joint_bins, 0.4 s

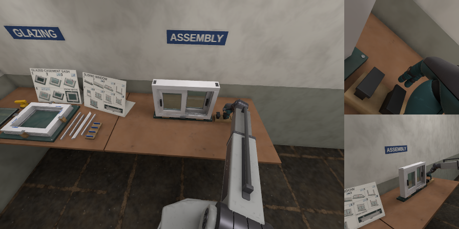R joints 18 80 195 15 -45 -26, 794 -188 73, 1 0 -100, 100 1 1, 66, tips 15 7 122, 24 88 123, 6 88 123, -8 31 78, -18 32 70. Torso joints 695. Base. Head 5 48. Camera 33 177 873, 67 6 -74, 9 -100 0

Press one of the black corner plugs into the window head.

128 127 128 128 129 128 167 128 131 128 128 125 128 128 125 128 128 128 128 128 128 128 128 128 128 128 128 128
